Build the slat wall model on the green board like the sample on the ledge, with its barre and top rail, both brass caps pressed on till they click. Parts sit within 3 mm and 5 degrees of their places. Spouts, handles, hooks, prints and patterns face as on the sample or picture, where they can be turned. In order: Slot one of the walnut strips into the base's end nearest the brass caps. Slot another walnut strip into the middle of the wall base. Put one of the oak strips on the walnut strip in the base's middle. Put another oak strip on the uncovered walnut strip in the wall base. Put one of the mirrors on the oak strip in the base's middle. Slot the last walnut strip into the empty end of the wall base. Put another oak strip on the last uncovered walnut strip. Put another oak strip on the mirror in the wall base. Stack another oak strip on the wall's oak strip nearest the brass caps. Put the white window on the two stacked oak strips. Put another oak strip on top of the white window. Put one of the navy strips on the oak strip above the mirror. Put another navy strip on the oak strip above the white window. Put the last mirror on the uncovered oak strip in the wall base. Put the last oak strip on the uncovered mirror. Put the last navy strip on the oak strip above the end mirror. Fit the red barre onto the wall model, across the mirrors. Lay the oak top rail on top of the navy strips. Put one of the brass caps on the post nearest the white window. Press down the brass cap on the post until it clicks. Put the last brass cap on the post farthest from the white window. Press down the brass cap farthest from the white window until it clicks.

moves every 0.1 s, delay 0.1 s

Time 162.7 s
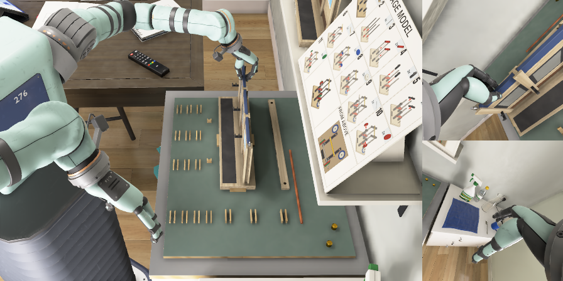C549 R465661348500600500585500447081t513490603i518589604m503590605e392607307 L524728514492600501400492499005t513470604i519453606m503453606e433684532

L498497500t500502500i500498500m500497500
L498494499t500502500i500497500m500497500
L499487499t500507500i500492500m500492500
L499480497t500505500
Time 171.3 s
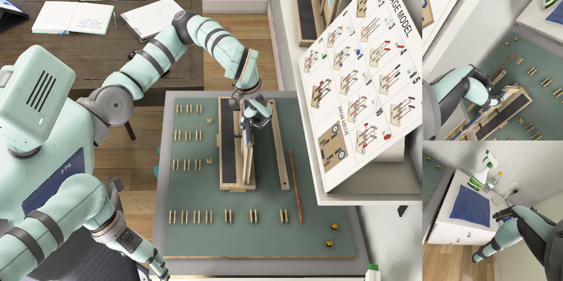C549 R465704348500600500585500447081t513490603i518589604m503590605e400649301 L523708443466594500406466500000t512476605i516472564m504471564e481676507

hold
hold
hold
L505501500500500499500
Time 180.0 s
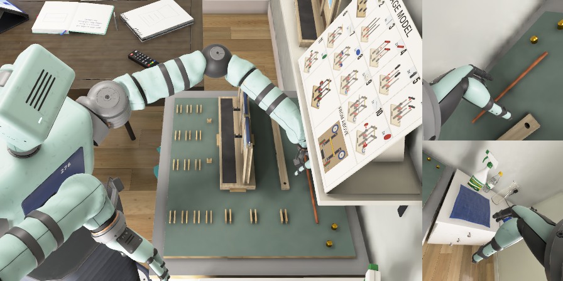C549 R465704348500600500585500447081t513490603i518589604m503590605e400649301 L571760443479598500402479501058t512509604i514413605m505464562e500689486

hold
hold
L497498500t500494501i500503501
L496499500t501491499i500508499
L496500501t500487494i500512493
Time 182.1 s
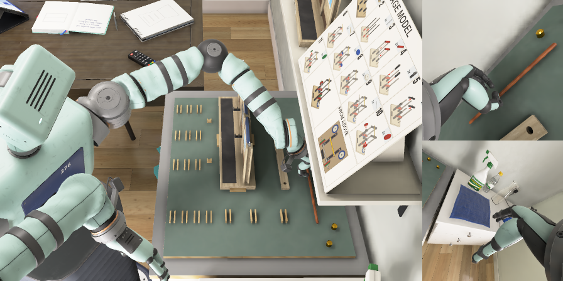C549 R465704348500600500585500447081t513490603i518589604m503590605e400649300 L572765446500600500400500500005t515474590i515449591m506464562e498689491

L499501500
hold
hold
hold
L499506500
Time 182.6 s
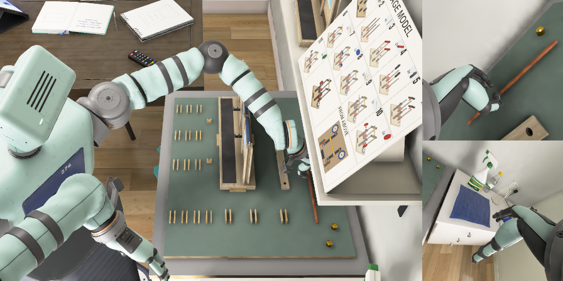C549 R465704348500600500585500447081t513490603i518589604m503590605e400649301 L572766446500600500400500500007t515475590i515446592m505463562e498689491

L499513500
L499512500
L499507500
L498503500
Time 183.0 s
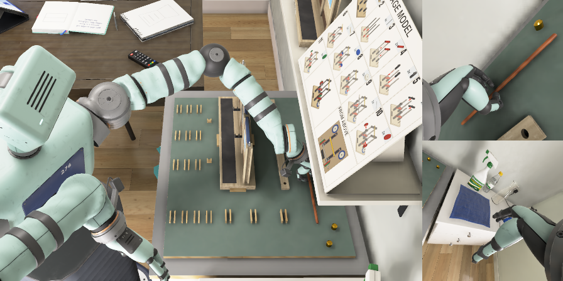C549 R465704348500600500585500447081t513490603i518589604m503590605e400649301 L572771446499600500400499500007t515475590i515446592m505463563e499692490

L498501500
hold
hold
hold
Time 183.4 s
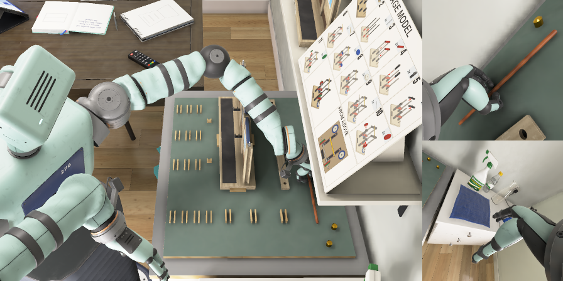C549 R465704348500600500585500447081t513490603i518589604m503590605e400649301 L572772446500600500400500500008t515475590i515446591m505463563e499692490

Lt500495500i501505500
L499501499
L498500499
Li500504501
Li500504501
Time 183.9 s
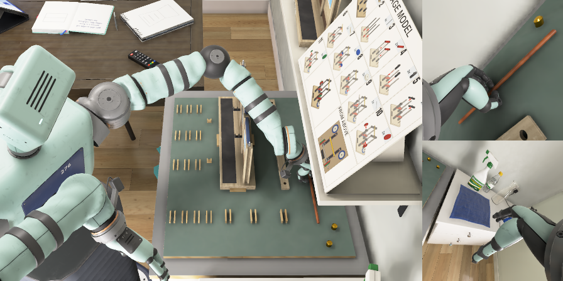C549 R465704348500600500585500447081t513490603i518589604m503590605e400649301 L572772446500600500400500499001t515470590i515450591m505463563e499692490

Lt500498500
Lt500497500i501505500
Lt500497500i501505500
Lt500501500i500501500
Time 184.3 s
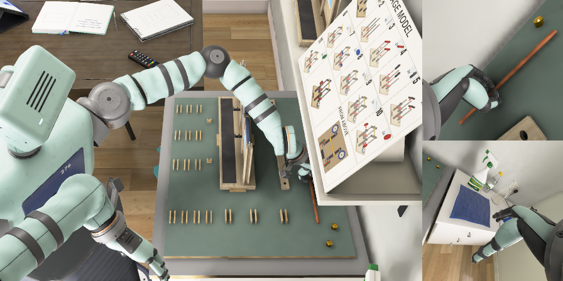C549 R465704348500600500585500447081t513490603i518589604m503590605e400649301 L572772446500600500400500499000t515469591i516452592m505463563e499692490

Lt500499499i500502499m500500499
Lt500497498i500503498m500500497
hold
Lm500500497
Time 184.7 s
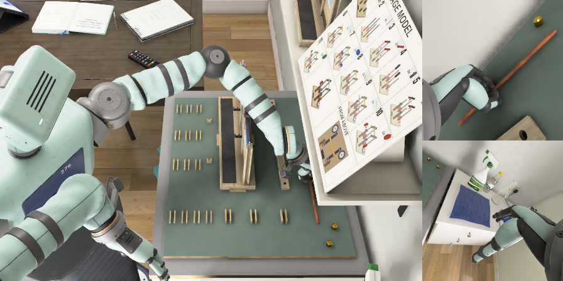C549 R465704348500600500585500447081t513490603i518589604m503590605e400649301 L572772446500600500400500499000t514468590i516453591m505463560e499692490

L498499500t501497499m500500497
L498496500
L498492500m500500497
L499489499
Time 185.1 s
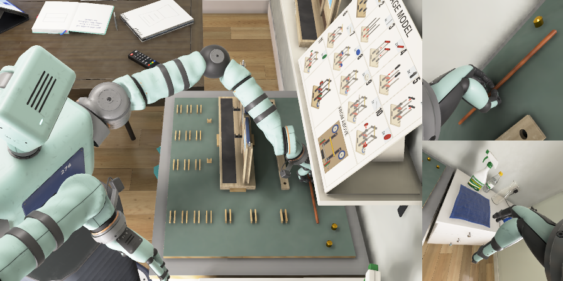C549 R465704348500600500585500447081t513490603i518589604m503590605e400649301 L572771446500600500400500500000t515468590i515453591m505463557e499691490

L499487500
L498485500m500499498
L498484499
L499487499
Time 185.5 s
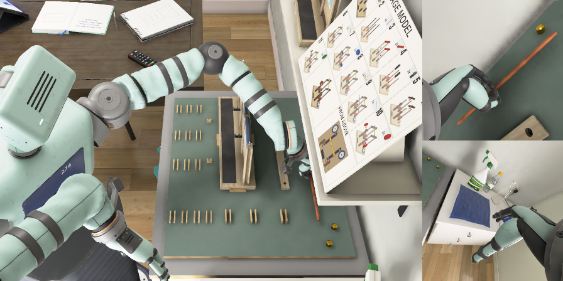C549 R465704348500600500585500447081t513490603i518589604m503590605e400649301 L572766446500600500400500500000t515468590i515453591m505463555e498689491

L499492500
hold
hold
hold
L491486508
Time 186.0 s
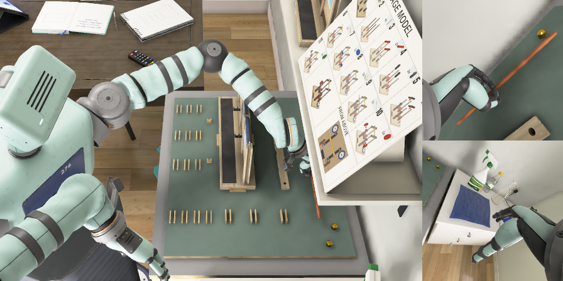C549 R465704348500600500585500447081t513490603i518589604m503590605e400649301 L572764446500600500400500500000t515468590i515453591m505462554e498688492

L483474516
L478470521
L477471522
L483480516
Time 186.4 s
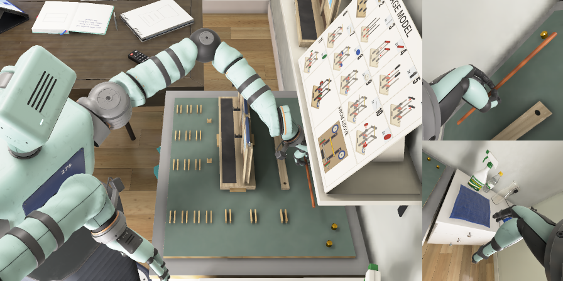C549 R465704348500600500585500447081t513490603i518589604m503590605e400649301 L566756452500600500400500500000t515468590i515453591m505462554e491683499

L491490507
L497496502
hold
hold
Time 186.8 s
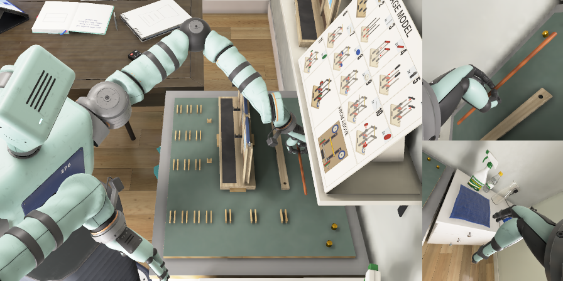C549 R465704348500600500585500447081t513490603i518589604m503590605e400649300 L562751456500600500400500500000t515468590i515453591m505462554e486680504

hold
hold
hold
hold
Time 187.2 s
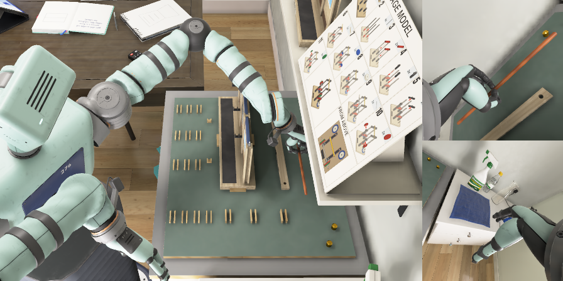C549 R465704348500600500585500447081t513490603i518589604m503590605e400649300 L562751457500600500400500500000t515468590i515453591m505462554e486680504

Le502506500
Le501509502
Le501512503
Le501513503
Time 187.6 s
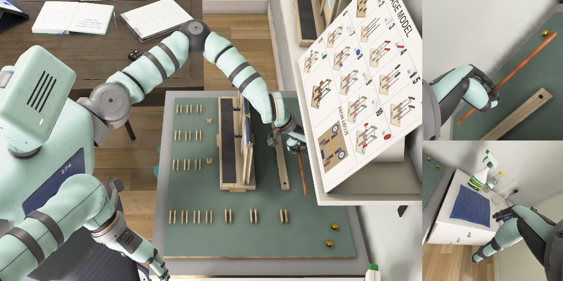C549 R465704348500600500585500447081t513490603i518589604m503590605e400649301 L562751456500600500400500500000t515468590i515453591m505462554e486683505

Le501512502
L499498499e501514502
Le501518503
Le500520504
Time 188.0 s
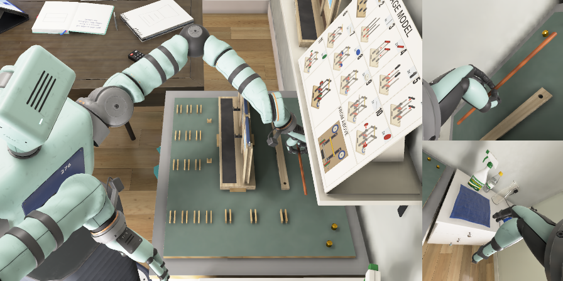C549 R465704348500600500585500447081t513490603i518589604m503590605e400649300 L562751456499600500400499500000t515468590i515453591m505462554e486689507

Le501520503
Le501527502
Le499533503
L499498499e499538501
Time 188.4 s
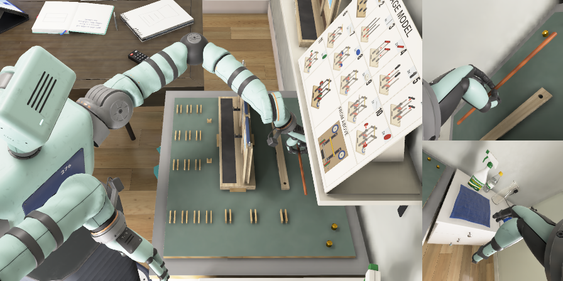C549 R465704348500600500585500447081t513490603i518589604m503590605e400650300 L562751456499600500400499500000t515468590i515453591m505462554e485699509

L499497500500500499500e499545497
Le499545494
Le500529494
hold
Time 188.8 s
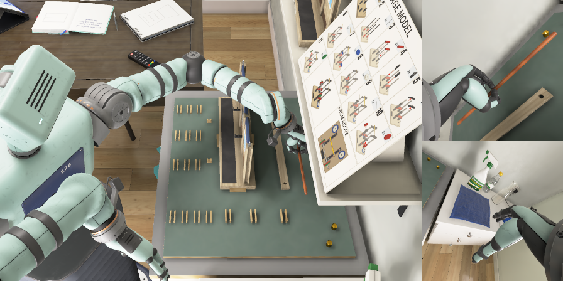C549 R465704348500600500585500447081t513490603i518589604m503590605e400649300 L562751457500600500400500500000t515468590i515453591m505462554e484715508

hold
hold
hold
L486484514
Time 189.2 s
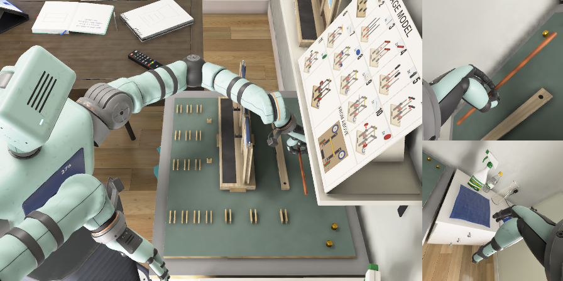C549 R465704348500600500585500447081t513490603i518589604m503590605e400649300 L562751456500600500400500500000t515468590i515453591m505462554e484715507

L474471526500500499500e477473526
L469466529500500496500e469481528
L468467528500501493500e465501525
L468468529500501489500
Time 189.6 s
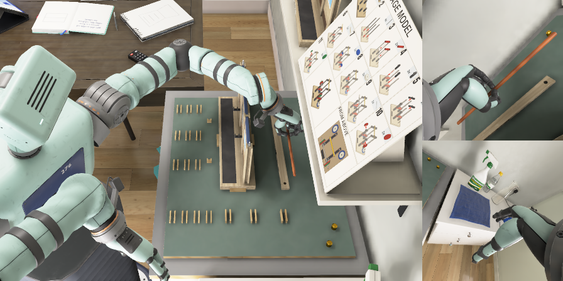C549 R465704348500600500585500447081t513490603i518589604m503590605e400649300 L551738468507600499400507500000t515468590i515453591m505462554e471709519

L469469530500500486500
L468469531500500485500
L466470531500500484500
L463475532500500484500
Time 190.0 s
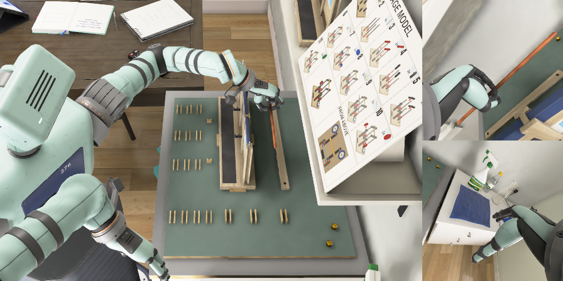C549 R465704348500600500585500447081t513490603i518589604m503590605e400649300 L540727480526597498403526501000t515468590i515453591m505462554e457719525

L461480532500500484500
L460486533500499483500e448543488
L462494532500500483500e447548478
L469508529500500483500
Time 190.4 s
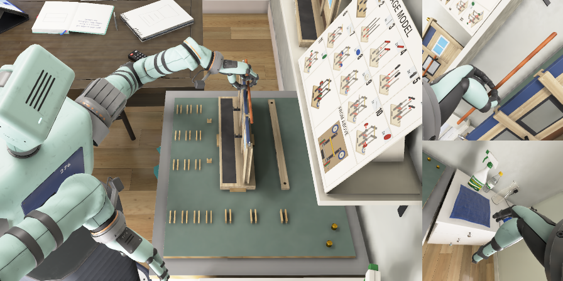C549 R465704348500600500585500447081t513490603i518589604m503590605e400649300 L524719495549587498413549500000t515468590i515453591m505462554e434736524

L475521524500500482500
L481532515500500482500
L487539506500500483500
L492540501500500486500e475529444
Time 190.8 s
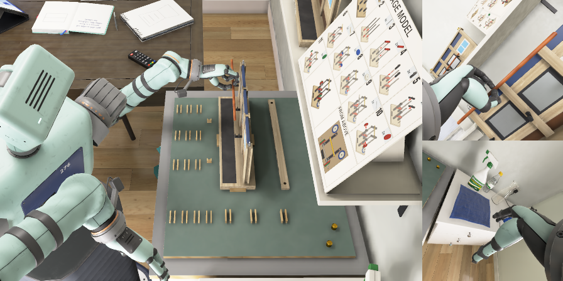C549 R465704348500600500585500447081t513490603i518589604m503590605e400649300 L515732503573568497432573500000t515468590i515453591m505462554e409762498

L495535499500500491500e482516459
L497522499500500495500
L498508500
hold
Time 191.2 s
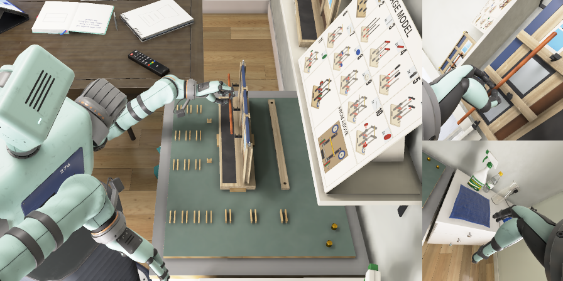C549 R465704348500600500585500447081t513490603i518589604m503590605e400649301 L514742503579561497439579499000t515468590i515453591m505462554e403766486

hold
hold
L505502500
L511505500
L510507500
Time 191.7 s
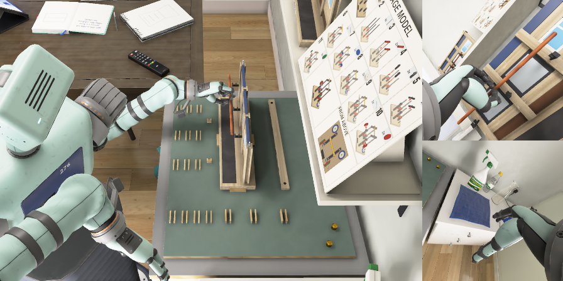C549 R465704348500600500585500447081t513490603i518589604m503590605e400649301 L515743503579561497439579500000t515468590i515453591m505462554e404766486

L506508500
L502508500
L499506500
L499504500
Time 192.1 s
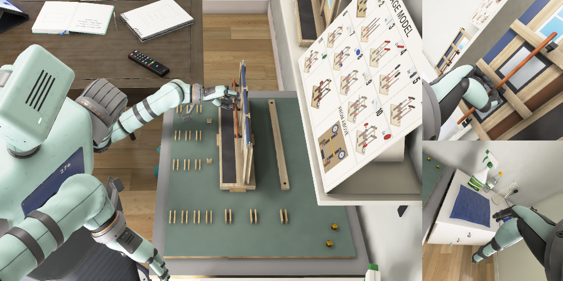C549 R465704348500600500585500447081t513490603i518589604m503590605e400649301 L519748503579561497439579500000t515468590i515453591m505462554e406767485

L499502500
hold
L499499500
hold
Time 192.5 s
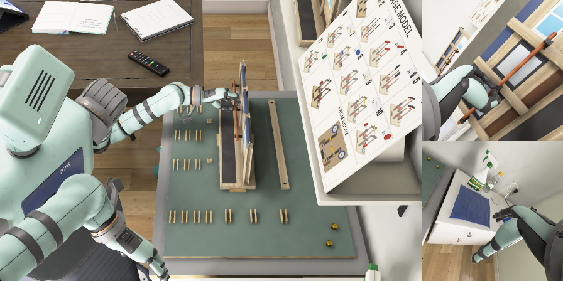C549 R465704348500600500585500447081t513490603i518589604m503590605e400649301 L519749503579561497439579500000t515468590i515453591m505462554e406767485

hold
Lt500498499
L499499500t500499500i500501500
Lt500501500i500499500
Lt500502500
Lt500502500i500498500
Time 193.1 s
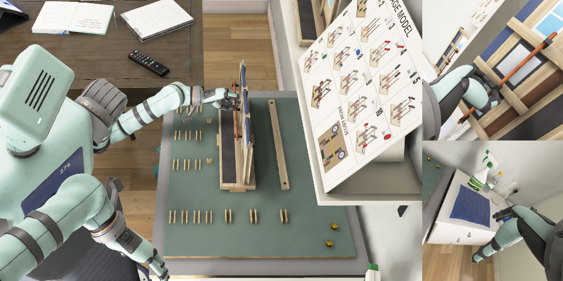C549 R465704348500600500585500447081t513490603i518589604m503590605e400649301 L519749503579561497439579500000t515469590i515452591m505462554e406767485

L498498500t500503500i499497500
L497496500t500504500i499495500
L495495501i499495500
L491493501t500503500i500497500m500501504
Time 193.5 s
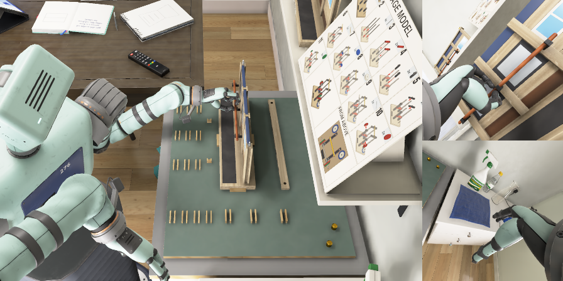C549 R465704348500600500585500447081t513490603i518589604m503590605e400649301 L518748503579561497438579500005t515473590i515447591m505462554e405767485

L488490500i500499500m500501506
L486488500m500501506
L486485500m500500504
L493475498t500501500e503498508
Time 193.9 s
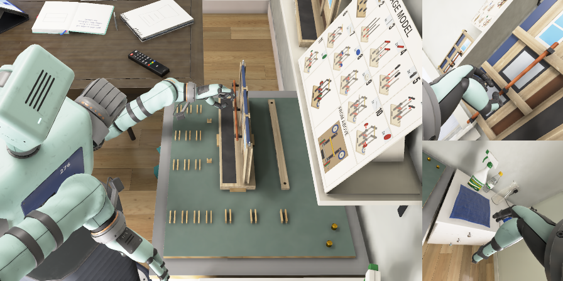C549 R465704348500600500585500447081t513490603i518589604m503590605e400649301 L513744504579562497438579499007t515474590i515446591m505464561e401764486

L503464496m500500502e517500515
L513457494e532500523
L521456492500500500500e544498527
L526463487500500503500e551495526
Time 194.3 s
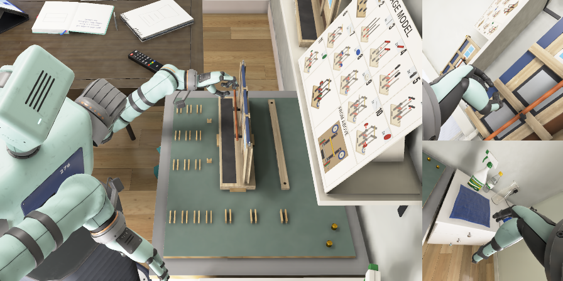C549 R465704348500600500585500447081t513490603i518589604m503590605e400649300 L518727501578562497438578500008t515475590i515446591m505464562e413764496

L527470482500500507500e554490525
L524481478501500511500e551484525
L520490474501500515500e547478526
L517495470500500517500e545472525
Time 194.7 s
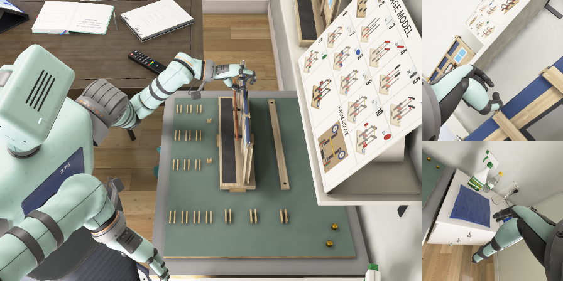C549 R465704348500600500585500447081t513490603i518589604m503590605e400649300 L529719491567574497426567501008t515475590i515446591m505464562e436757507

L516497468500500518500e545466523
L515498467500500518500e546462519
L514499467500500518500e545458515
L514499466500500518500e544454511
